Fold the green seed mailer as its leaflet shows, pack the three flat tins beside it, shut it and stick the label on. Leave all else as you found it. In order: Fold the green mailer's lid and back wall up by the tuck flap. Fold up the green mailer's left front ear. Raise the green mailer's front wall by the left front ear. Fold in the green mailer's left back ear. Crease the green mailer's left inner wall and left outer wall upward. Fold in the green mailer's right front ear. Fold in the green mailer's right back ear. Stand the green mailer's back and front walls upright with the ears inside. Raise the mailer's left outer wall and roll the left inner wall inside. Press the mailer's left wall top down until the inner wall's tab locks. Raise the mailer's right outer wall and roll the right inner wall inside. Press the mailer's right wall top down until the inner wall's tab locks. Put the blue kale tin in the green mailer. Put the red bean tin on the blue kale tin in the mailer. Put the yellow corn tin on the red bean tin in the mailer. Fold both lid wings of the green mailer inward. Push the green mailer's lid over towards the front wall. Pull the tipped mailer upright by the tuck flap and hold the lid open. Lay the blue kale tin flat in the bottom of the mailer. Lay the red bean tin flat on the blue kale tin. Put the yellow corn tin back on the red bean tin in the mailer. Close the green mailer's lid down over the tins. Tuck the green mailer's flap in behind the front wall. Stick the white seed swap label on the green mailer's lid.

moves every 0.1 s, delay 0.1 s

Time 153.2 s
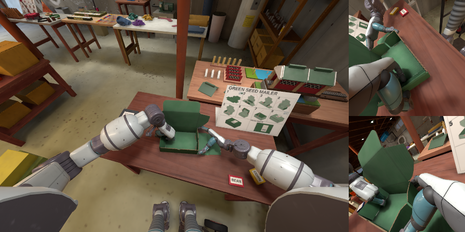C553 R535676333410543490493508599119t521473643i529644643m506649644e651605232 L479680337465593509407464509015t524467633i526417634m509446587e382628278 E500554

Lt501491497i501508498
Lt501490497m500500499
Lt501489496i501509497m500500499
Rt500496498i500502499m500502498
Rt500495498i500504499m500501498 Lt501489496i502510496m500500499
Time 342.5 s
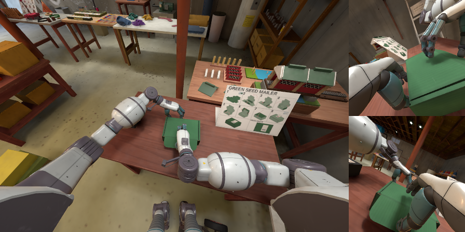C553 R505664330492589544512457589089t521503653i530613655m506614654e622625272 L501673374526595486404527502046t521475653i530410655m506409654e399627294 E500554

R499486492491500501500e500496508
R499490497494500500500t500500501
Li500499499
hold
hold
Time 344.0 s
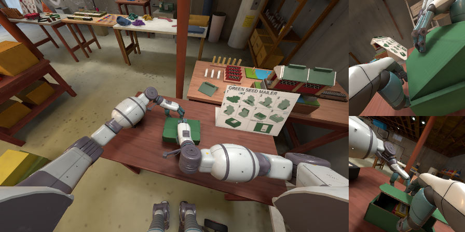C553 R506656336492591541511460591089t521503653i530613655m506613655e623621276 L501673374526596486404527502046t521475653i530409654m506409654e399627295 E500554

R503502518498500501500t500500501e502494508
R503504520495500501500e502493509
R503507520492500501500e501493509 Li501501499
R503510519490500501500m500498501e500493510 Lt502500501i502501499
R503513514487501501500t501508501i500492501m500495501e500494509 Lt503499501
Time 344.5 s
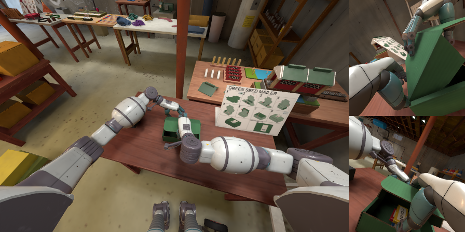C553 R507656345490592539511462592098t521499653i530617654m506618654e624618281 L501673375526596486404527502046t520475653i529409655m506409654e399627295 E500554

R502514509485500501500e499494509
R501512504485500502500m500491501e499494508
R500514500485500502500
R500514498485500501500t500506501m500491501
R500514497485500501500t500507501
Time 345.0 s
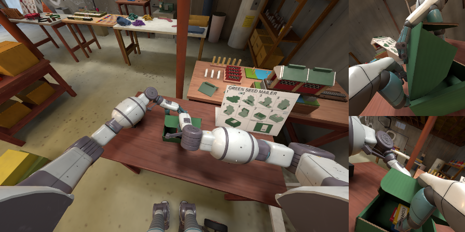C553 R508658349488596524512477597099t522503653i530622653m506624654e624616284 L501673375526595486404527502045t521475654i530409654m506409654e399627295 E500554

R500512497487500501500 Li501501501
R500511494487500501500t500508500i499486502m500488501 Lt501500499
R500512494t500509500i499484502
Li500501500
Rt500505500i500491501m500491501
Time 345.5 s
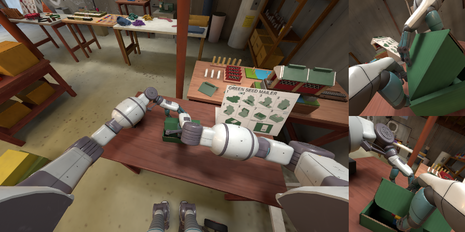C553 R508660347488598514512487598094t522506653i530619654m506622653e624615285 L501673374526595486404527502045t522474653i531409655m506409654e399627295 E500554

Rt500501500i500496501m500494501
Ri500498501 Lt499501500
hold
hold
Li499500499
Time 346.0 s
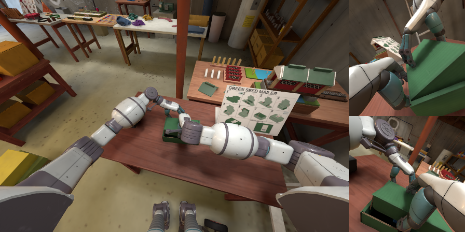C553 R508661347488599511512491599091t522505653i530613655m507620654e623615286 L501673374526596486404527502045t522475653i530410655m506409654e399627295 E500554

R500505499
R500507500495499501500
R500509500494499501500 Li500499500
R500510500494500501500t500505501m500494501
R500512499493500501500
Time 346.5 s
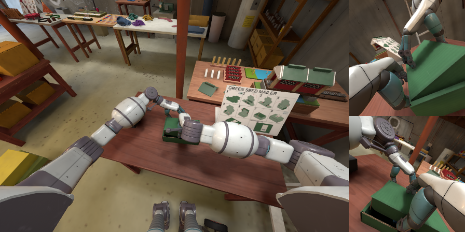C553 R508661347487599509512492599091t522503653i530612655m506619653e624615286 L501673375526596486404527502045t521475653i529410654m506409654e399627295 E500554

R500513499492499501500 Li501499501
R500514499492499501500t500510501i500496500
R500514499492500501500t500512501i500495500m500493502 Lt500500501
Rt500513500m500492502
Rt500513500i500494500
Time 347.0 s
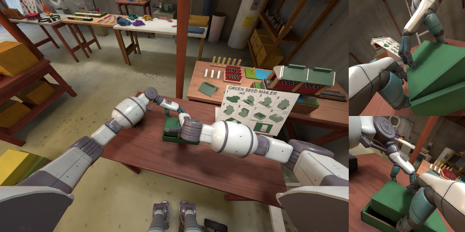C553 R508661348488599508512494599093t521502654i530612655m506620652e623615287 L501673375526595486404527502046t521475653i530409655m506409654e399627295 E500554

Rt501514500i500493500
hold
Rt500509501i500495501
Rt500505501i500497501m499493502 Lt501499500i501500500
hold
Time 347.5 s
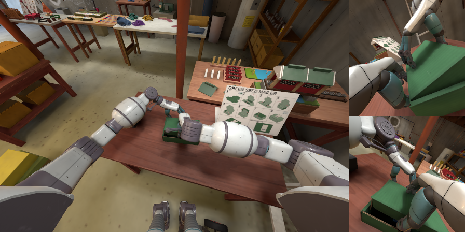C553 R508661347488599508512493599091t521504653i530612655m506620652e623615287 L501673375526595486404527502046t521475654i530409655m506409654e399627295 E500554

R500513498t500502500i500501500m499496502
R500512496t500497500i500505500m500499502 Lt501500499
R500511495t500494500i500508500m500500502 Li500501499
R500509496493500502500t500495500
R500506497m499497502
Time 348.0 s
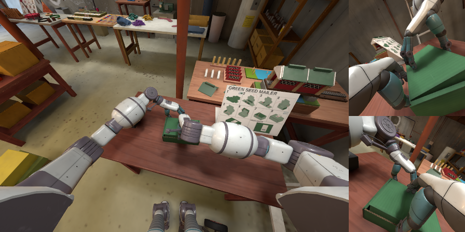C553 R507662345488599506512495599105t521495653i530619655m506623653e623615286 L501673374526595486404527502045t522474653i530409654m506409654e399627295 E500554

R500505496t501500500
R500504496t501501501m499496502 Lt499500500
R500503497497500501500m499494502 Li500500501
R500503498t500501500
Rm500493501
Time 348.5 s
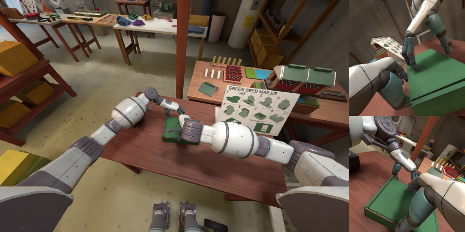C553 R507662344487599504511498599106t522495654i530620655m506623655e624615285 L501673374526596486404527502045t521475653i530410655m506409654e399627295 E500554

Rm500493501
Rm500492500
R501499498t500502500i500499500m500497500e502496503 L498496502
R503482500498498500500t500506500i500495500m500496500e505489508 L491479509
R505468503499494500500t500509500i500492500m500496500e511480509 L482463516
R508472506500484499500t500511500i500490499m500493499 L474459515500500499500
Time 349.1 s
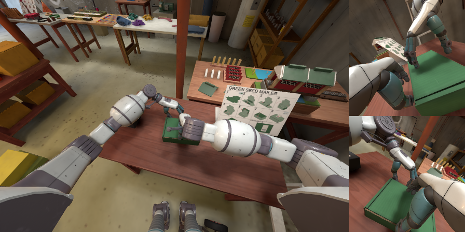C553 R508657344487599503509499600097t522500653i530617655m506619655e624613286 L498667377526596486404527502045t521475653i530410655m506409654e398626296 E500554

R511486506500475498500t500511500i500490500m500490500 L466470509500500497500
R514493507501471498500t499511500i500490500m500489500 L459485499500500494500
R515492509502471498500t499511500i500490500m500489500 L452493493500500492500
R514492510502471498500t500510500i500489500m500489500e527461497 L450499490500500491500e469500473
R514493511501470498500t500509500i500489500m500489500 L449500489501500491500
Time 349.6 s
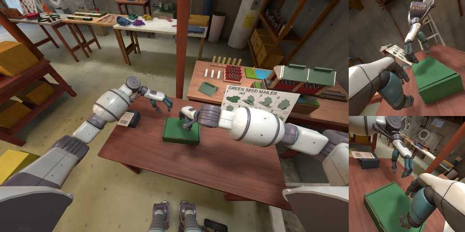C553 R514649349491600500464497593065t521516653i530601655m506603655e638597287 L478655379535593488406535502045t521475653i530410655m506409654e386621293 E500554

R515494512501470499500t500509500i500489500m500489500 L449501489501499491500
R515493511501471499500t500509500i500489500m500489500 L450501489500499492500
R515493511501471498500t500509500i500495500m500489500 L450501489500500492500
R514493511501471498500t500508500i500495500m500495500 L450500489500500492500
R514493511501470498500t500503500i500496500m500495500 L449500489500500491500
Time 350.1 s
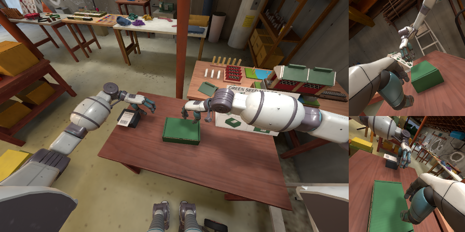C553 R522645354496600499421497562036t521530653i530586655m506586655e646578288 L452654373549586490413550502045t521475653i530410655m506409654e373621279 E500554

R514493511501470498500t500499500i500499500m500499500 L450500490501500491500e483495482
R513493511501471498500t501506499i500495499m500496499 L450500490501500492500
R511494510500474498500t500502500i500499500m500498500 L450499489500500492500
R506497506500484499500t500505499i500496499m500498499 L450499489500500492500
Rt500499500i500501500m500501500 L450499489501500492500
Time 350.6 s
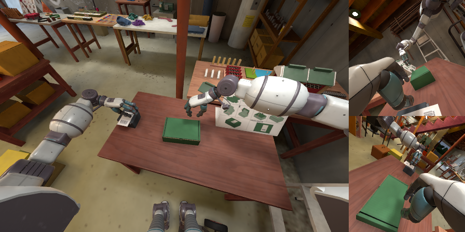C553 R529641360499600501401499516026t522535653i530581654m506582654e646570293 L426652367563577492422563502045t521475653i530410655m506409654e364618268 E500554

Rt500499500m500501500 L450498489501500492500e490493493
Rm500500501 L450498489500500492500e491492496
L449498490500500492500e493493499
L451502490500500492500e496495502
R501501500 L457512491501500492500e501498507
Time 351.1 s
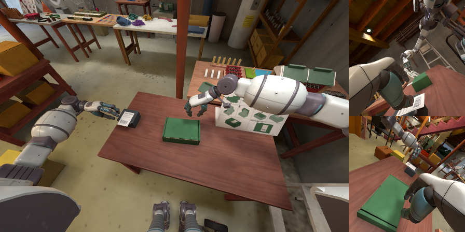C553 R529641360499600501401499515027t522534653i530582654m506582655e646570294 L399650362574567495433574503045t521475653i530410655m506409654e360615264 E500554

L468526492500500494500
L487542495
L502544499
L507528501500501501500
R500500500 L503509501
